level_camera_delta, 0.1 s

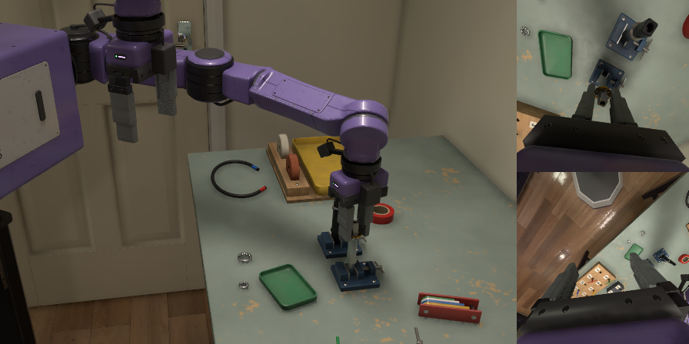R -159 344 792, 0 100 0, 40 0 92, 94. L 180 615 908, 0 100 0, 90 0 44, 29. Camera 730, 0 48 88, 100 0 0

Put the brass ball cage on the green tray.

R500500500 L500488500500500500497
